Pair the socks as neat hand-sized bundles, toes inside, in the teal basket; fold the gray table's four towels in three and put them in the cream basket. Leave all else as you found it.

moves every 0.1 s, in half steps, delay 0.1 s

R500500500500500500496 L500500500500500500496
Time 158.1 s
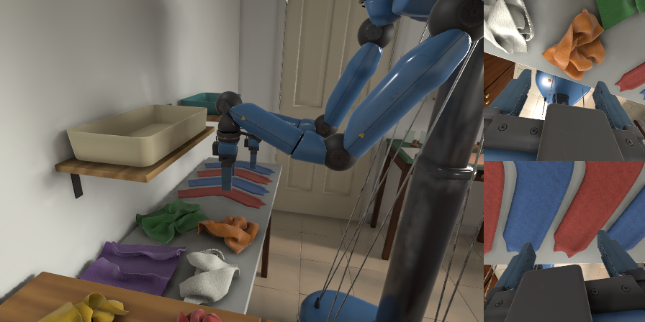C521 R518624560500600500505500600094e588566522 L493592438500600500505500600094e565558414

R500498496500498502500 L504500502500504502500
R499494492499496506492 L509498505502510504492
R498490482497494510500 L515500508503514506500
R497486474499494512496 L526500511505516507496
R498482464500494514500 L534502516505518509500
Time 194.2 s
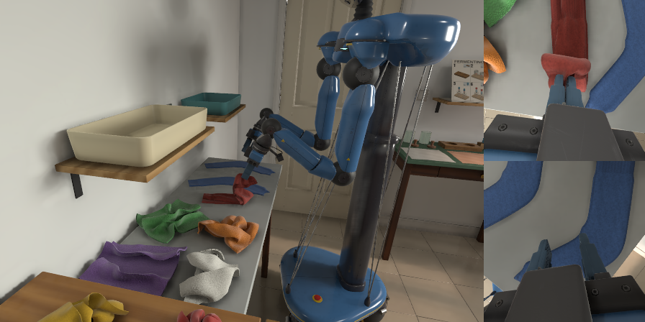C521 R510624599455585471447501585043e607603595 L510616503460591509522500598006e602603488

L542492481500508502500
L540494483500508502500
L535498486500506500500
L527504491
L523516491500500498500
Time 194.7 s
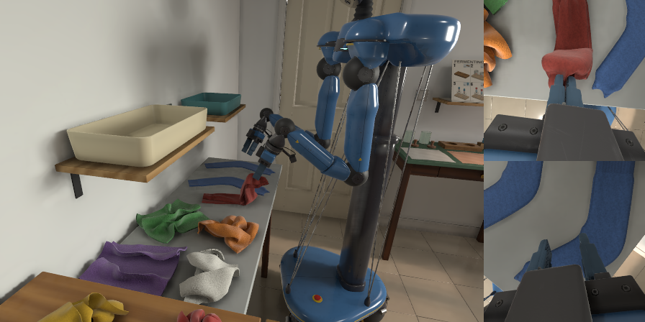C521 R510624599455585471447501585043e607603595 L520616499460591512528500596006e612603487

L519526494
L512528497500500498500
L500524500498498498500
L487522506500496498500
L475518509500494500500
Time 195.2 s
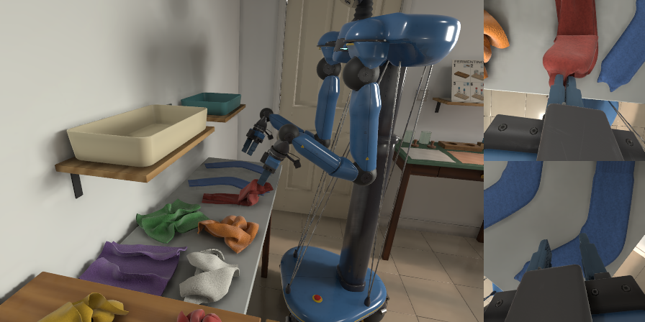C521 R510624599455585471447501585043e607603595 L522622499461592511527500596006e617602486

L467518512500492498500
L462518517500492498500
L460516517500492500500
L461514515500492500500
L467514512500492498500
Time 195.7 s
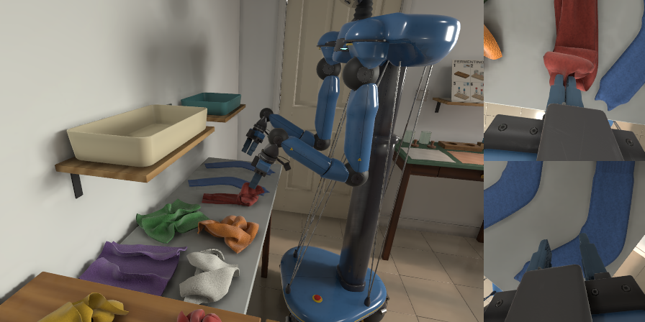C521 R510624599455585471447501585043e607603595 L511627503462592508520500598006e607603487

L471514510
L473516509500496500500
L473516509500494500500
L475516509
L473514509500496500500
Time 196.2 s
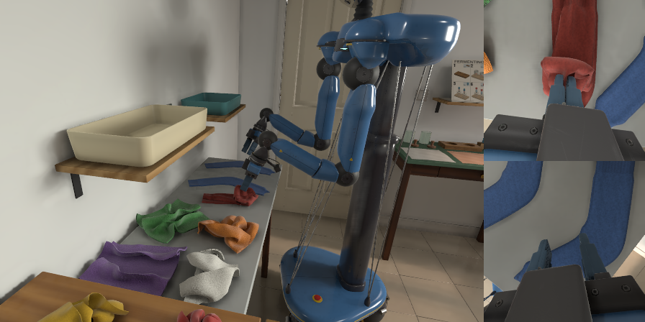C521 R510624599455585471447501585043e607603595 L504631505462592506515500599006e600603488

L475514509500496500500
L479512509500496500500
L483512506500496500500
L484510504
L488506503500498500500
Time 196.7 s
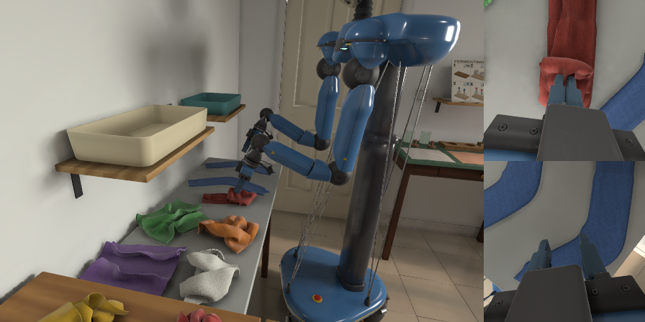C521 R510624599455585471447501585043e607603595 L498636508462593504512500599006e595603489

L492502503
hold
L500500500
hold
hold
L504494498
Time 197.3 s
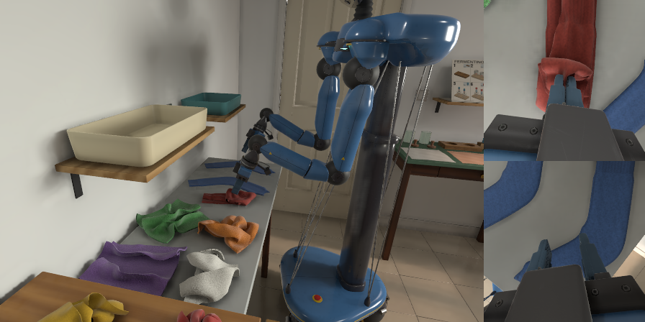C521 R510624599455585471447501585043e607603595 L497636508463593504512500599006e594603489

L510486497500502500500
L516478496
L523472493500504502500
L529466492
L531466492500504502500
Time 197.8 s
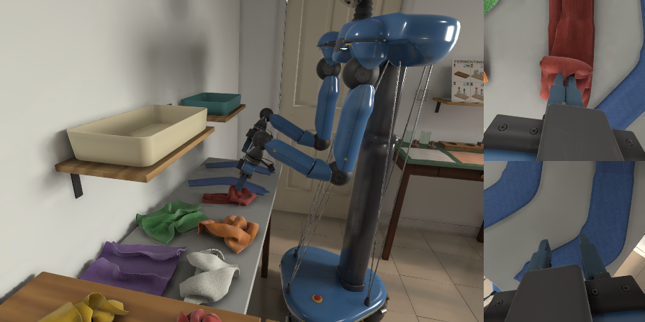C521 R510624599455585471447501585043e607603595 L503629506461592505515500599006e598603488

L533468492500506502500
L533472490500506502500
L535480490500504502500
L535486488500504502500
L539490485500506500500
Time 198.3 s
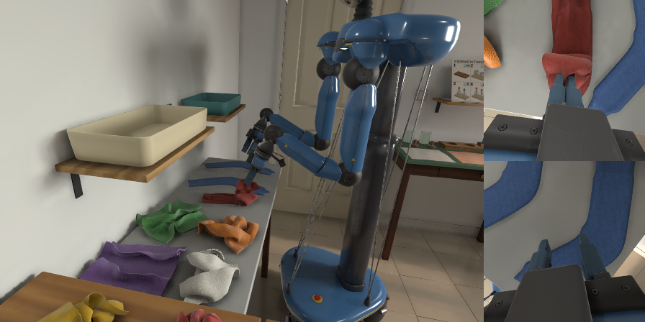C521 R510624599455585471447501585043e607603595 L512623503460591508520500598006e606603487

L544490485500508498500
L544492483500506500500
L542494483500506500500
L539494485500506500500
L533498486
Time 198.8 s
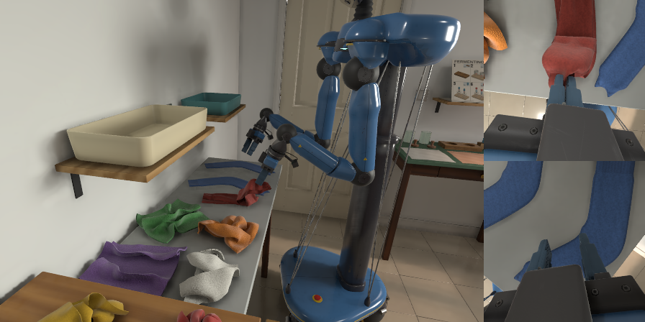C521 R510624599455585471447501585043e607603595 L524621499461591510526500596006e618602486

L531508488500502498500
L529518490
L523522491500500498500
L517524494
L506522497500498498500
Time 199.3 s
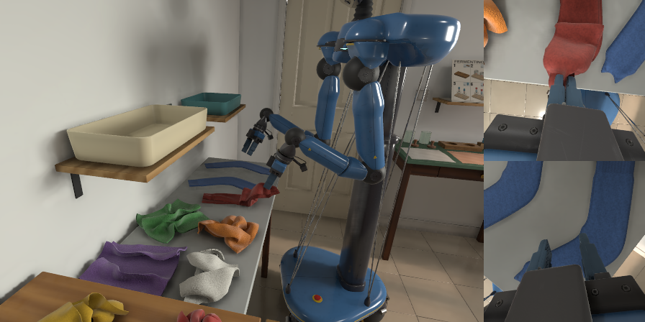C521 R510624599455585471447501585043e607603595 L530626497462592511527500596006e627600486

L490518503500496498500
L475514509500494500500
L463512514500492500500
L458512517500492500500
L458512517500492500500
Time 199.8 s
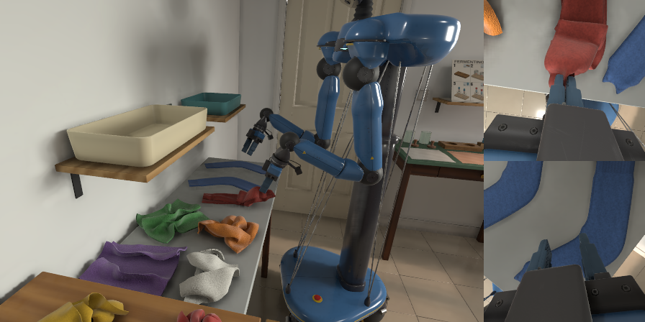C521 R510624599455585471447501585043e607603595 L523630499462592508521500598006e620601485

L463510514500494500500
L467510512500496500500
L471514510500496500500
L471514512500496500500
L471514512500496500500
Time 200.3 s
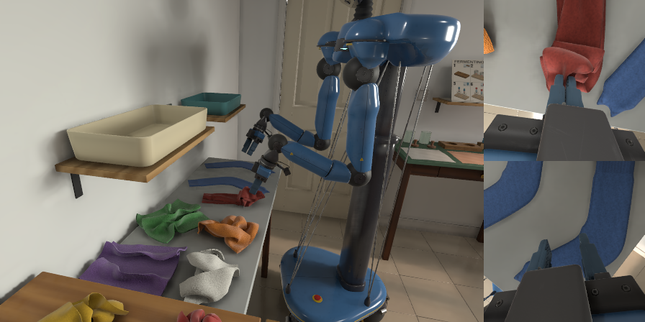C521 R510624599455585471447501585043e607603595 L513634503462592506517500599006e611603486

L473514509500496500500
L475514509500496500500
L479514509500496498500
L481510506
L483508506
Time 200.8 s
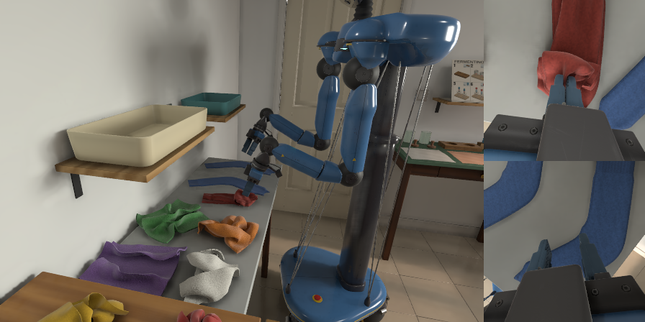C521 R510624599455585471447501585043e607603595 L507637505463593505514500599006e604603487

L489508505
L494504503500498500500
L498502500
hold
hold
hold
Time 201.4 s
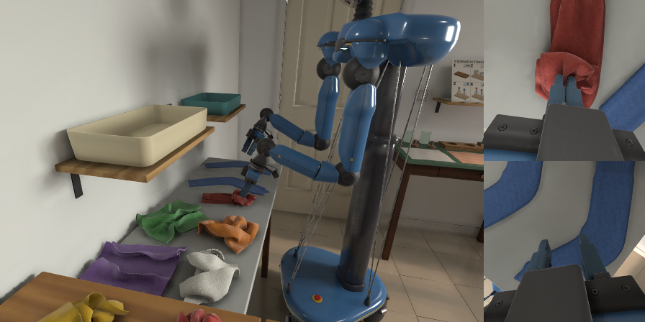C521 R510624599455585471447501585043e607603595 L505639506463593505513500599006e602603487

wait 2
L502492498500506500500
L505482495500514500500
L509472491500520500500
L512466486500522500500
L516466482500524500500
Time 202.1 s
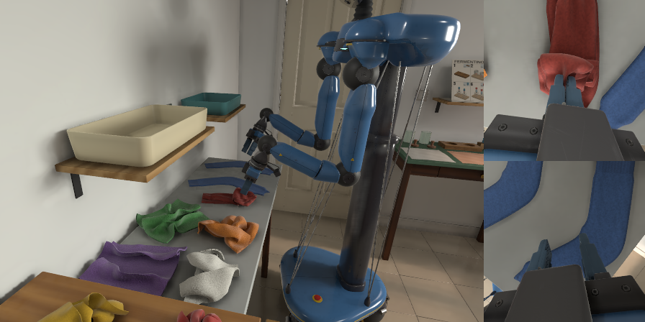C521 R510624599455585471447501585043e607603595 L507632504464593511529500596006e603603487

L518470480500526500500
L517482478500526500500
L517492476500524500500
L521500471500526500500
L524504465500528500500
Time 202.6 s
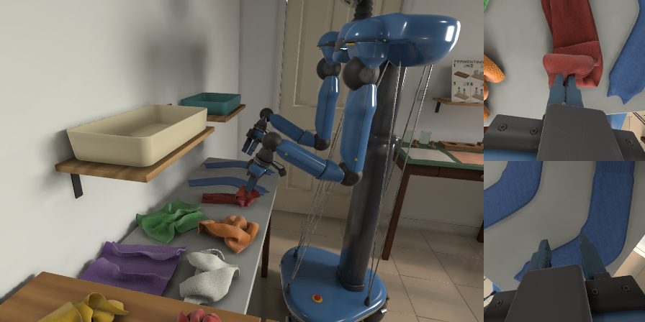C521 R510624599455585471447501585043e607603595 L512629497467593519550500587006e606603488

L527506458500530500500
L527506456500530500500
L527508458500528498500
L524510463498526498500
L519510472498522500500
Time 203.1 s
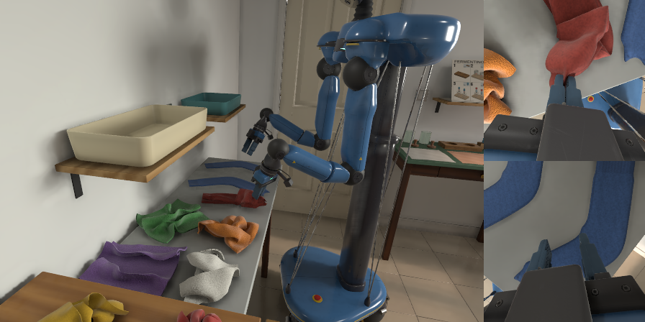C521 R510624599455585471447501585043e607603595 L519631486474593527572500570006e607603490

L514510480500518500500
L507514491500512500500
L498518500500508500500
L493522507500506500500
L489524511498506500500
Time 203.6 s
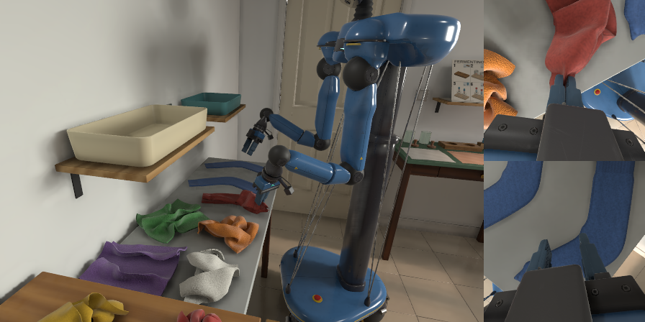C521 R510624599455585471447501585043e607603595 L520635484477593530579500562006e607603490

L489526511498506500500
L489524509
L493518507
L497514504
L498514504
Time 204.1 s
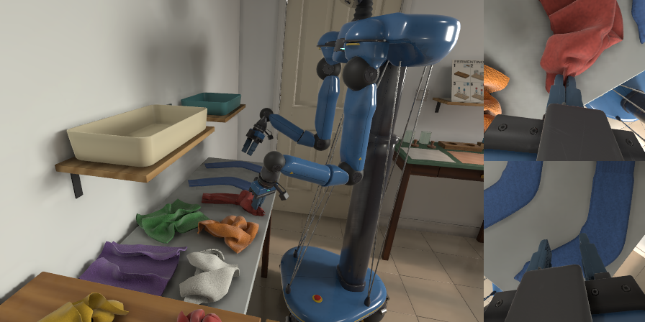C521 R510624599455585471447501585043e607603595 L518641487478593529580501560006e607603489

L498512502
L498508500
L498506500
hold
hold
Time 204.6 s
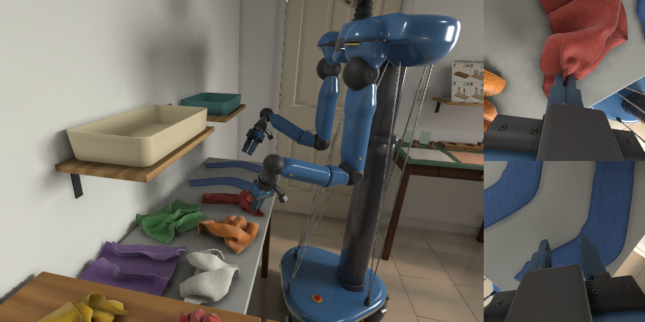C521 R510624599455585471447501585043e607603595 L517644487477593530580501560006e607603489

hold
L500502500500500500517
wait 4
L500500500
L500500500500500500522
hold
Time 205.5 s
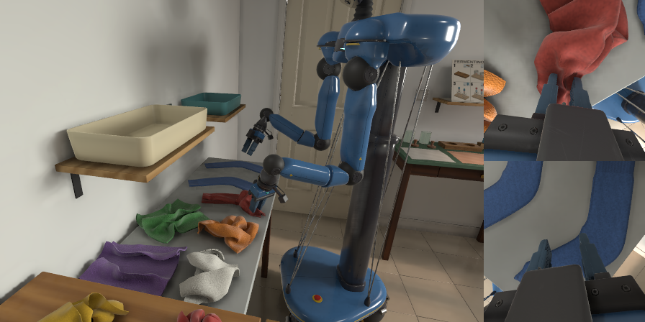C521 R510624599455585471447501585043e607603595 L518644487477593529580501560037e607603489

hold
hold
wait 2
L500492500502496500500
L500482498502490500500
L500474496500486500500
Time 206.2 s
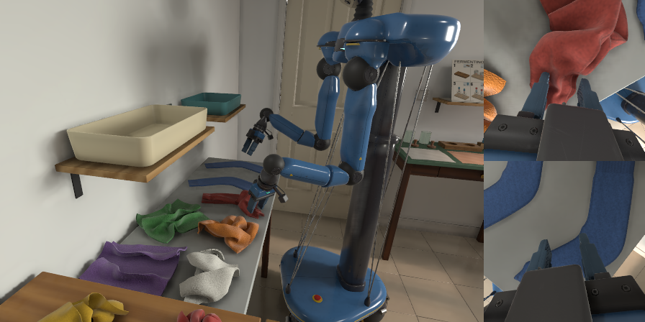C521 R510624599455585471447501585043e607603595 L517642487477593530579500561044e607603490

L500468496500484500500
L498472498500480500500
L498480496500480500500
L499488494500480500500
L499494494500478498503
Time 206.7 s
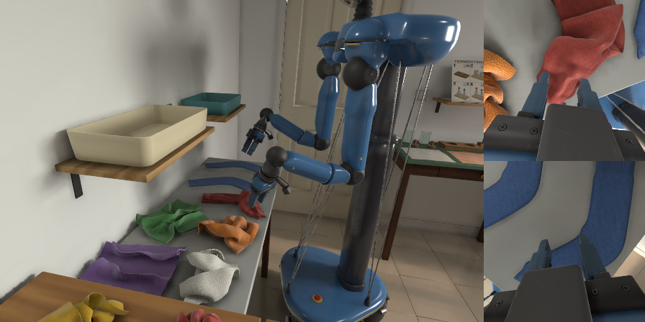C521 R510624599455585471447501585043e607603595 L517635486471593524565500576044e608603490

L500498496500476498500
L499498494500474500500
L499498492500474500500
L499498492500472500500
L501498494500472500500
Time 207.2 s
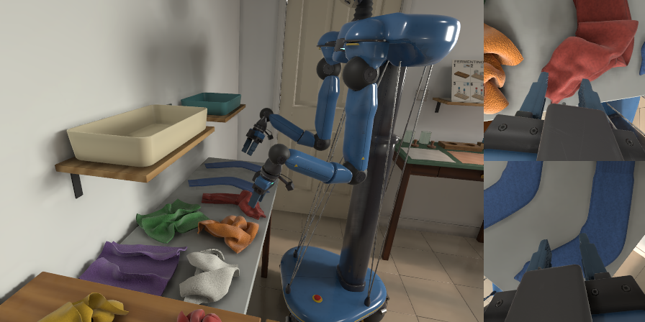C521 R510624599455585471447501585043e607603595 L517635484468593518547500588047e611603490

L501498492500470500500
L499498492500470500500
L499498492500470500500
L499500492498468498500
L501500492500468498500
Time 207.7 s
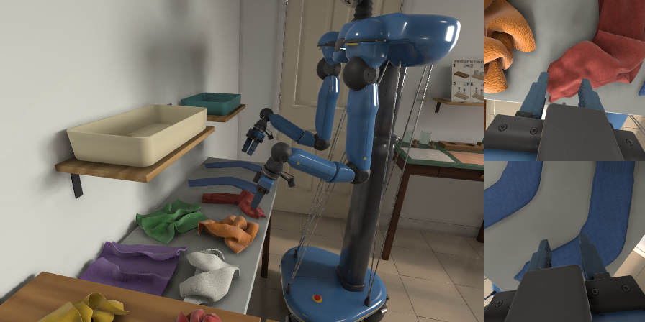C521 R510624599455585471447501585043e607603595 L517635482464593507520500598047e614602490

L501500492500468500500
L501500492500468500503
L501498492500468500500
L499498492500468500500
L501500492500468498500
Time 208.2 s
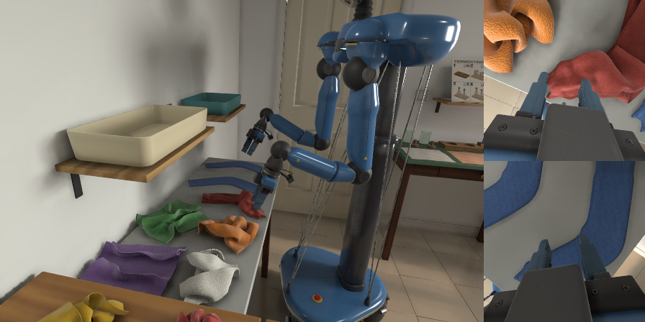C521 R510624599455585471447501585043e607603595 L517634480464593496488500599048e614602489

L501502492500470498500
L501504492500468498500
L501508494500466498500
L501514494502466498500
L501520494502466498500
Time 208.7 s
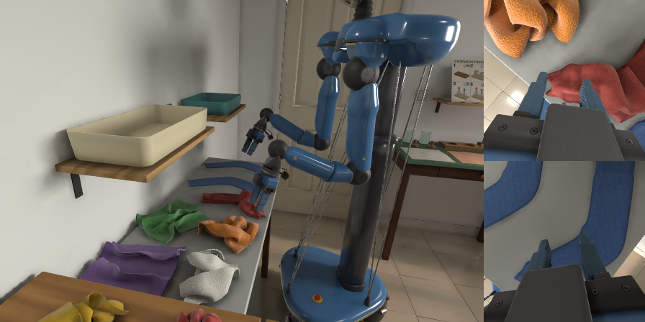C521 R510624599455585471447501585043e607603595 L517637477469594485455500589050e612603488

L502522496502472498500
L502520498502480498500
L502516498500488498500
L500514500
L500512500
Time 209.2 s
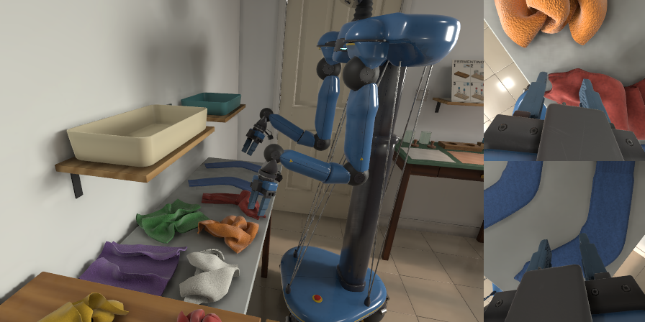C521 R510624599455585471447501585043e607603595 L517642477474595480440500580050e611603488

L502510500
L502510500
L500510500
L500506500
L500504500
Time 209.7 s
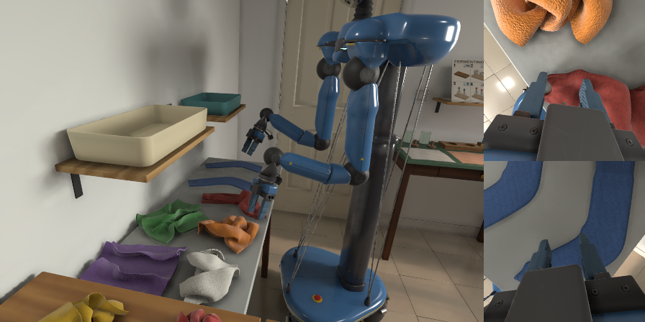C521 R510624599455585471447501585043e607603595 L517644477474595480441500581050e611603488

hold
hold
L500504500500500500490
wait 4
L500504500500500498500
hold
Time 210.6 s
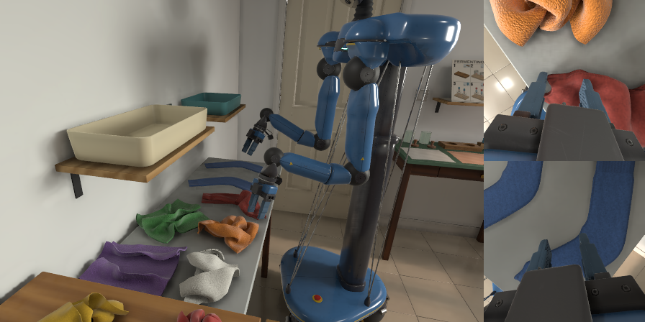C521 R510624599455585471447501585043e607603595 L517644477474595481441500580050e611603488

hold
L502504498
hold
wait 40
L502504498500500498490
hold
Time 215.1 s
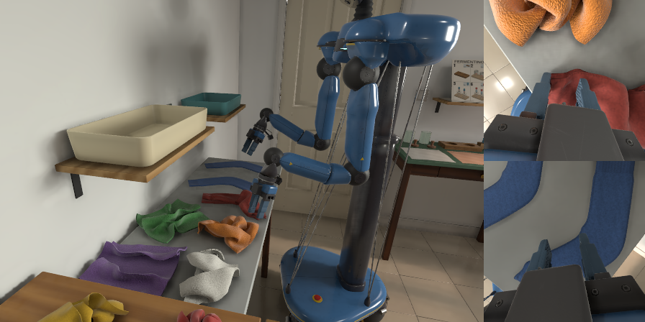C521 R510624600455585471447501585043e607603595 L517644477474595481441499580041e611603488

hold
hold
hold
L500504500498500500497
hold
